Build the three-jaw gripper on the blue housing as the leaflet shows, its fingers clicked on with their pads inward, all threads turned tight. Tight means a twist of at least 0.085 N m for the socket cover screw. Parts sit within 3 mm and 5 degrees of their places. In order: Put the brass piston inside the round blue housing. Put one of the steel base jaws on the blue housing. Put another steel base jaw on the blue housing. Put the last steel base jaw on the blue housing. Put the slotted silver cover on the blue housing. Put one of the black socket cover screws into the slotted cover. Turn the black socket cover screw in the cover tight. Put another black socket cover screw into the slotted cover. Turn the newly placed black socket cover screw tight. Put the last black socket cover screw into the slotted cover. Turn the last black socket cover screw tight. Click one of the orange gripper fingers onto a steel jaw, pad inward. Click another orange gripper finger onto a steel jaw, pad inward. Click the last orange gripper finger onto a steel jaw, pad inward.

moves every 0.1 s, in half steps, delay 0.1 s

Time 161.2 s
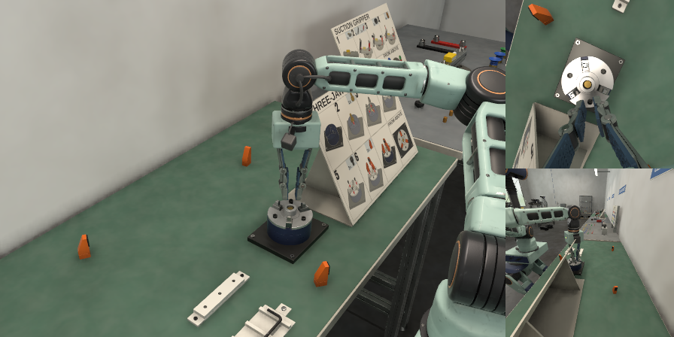C533 R523654471500600499402500479017e609596459

R500500500500456500500
hold
hold
hold
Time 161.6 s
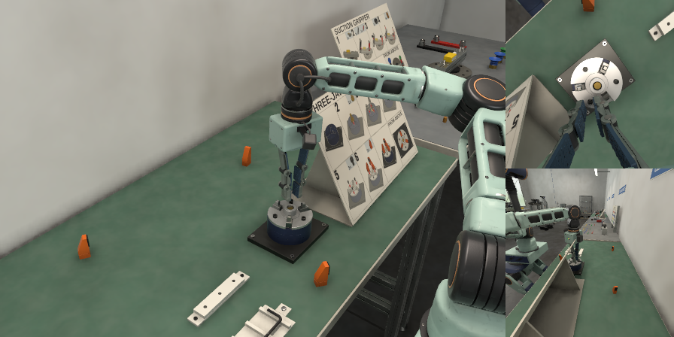C533 R523654471500600499413500451017e609598460

R500514500500500500500
R502526499
R502520499
R500506500500500500484
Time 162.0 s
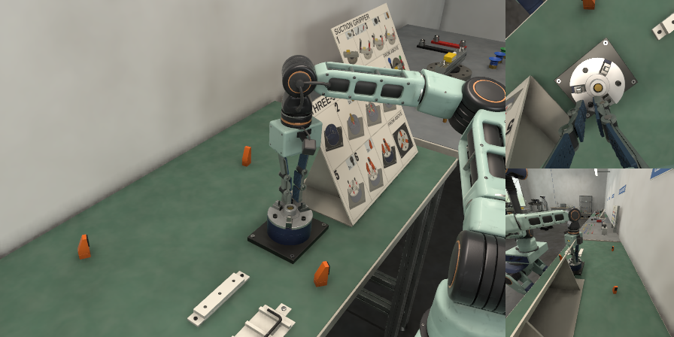C533 R523658470500600499413500451017e609599460

hold
hold
hold
hold
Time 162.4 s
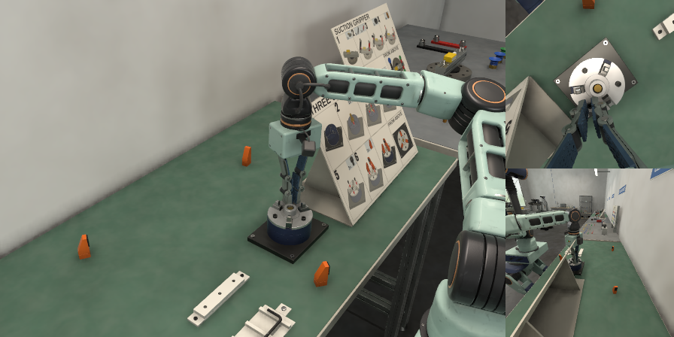C533 R523658470500600499413500451009e609600460

hold
R501500502500508500500
R501500502502544499500
R501500502502582499500e502480493
